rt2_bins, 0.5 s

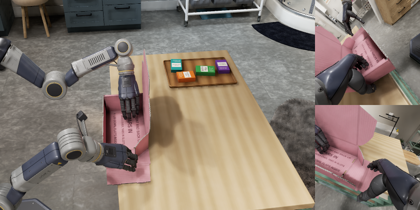R 516 -194 905, -1 42 -91, 100 2 0, 94, tips 15 -7 124, 21 101 125, 4 101 125, -12 102 122, -28 101 104. L 572 100 879, 5 3 -100, 3 100 3, 64, tips 16 -7 124, 21 -86 126, 4 -87 125, -12 -87 121, -27 -86 110. Base. Camera 524 -1054 1783, 12 79 -61, 99 -14 1

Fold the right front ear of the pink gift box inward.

0 129 127 127 128 128 128 6 128 128 128 128 128 128 128 128 128 128 128 128 128 128 128 128 128 128 128 128 128 76 128 128 128 129 128 127 128 128 128 128 128 128 128 128 128 128 128 128
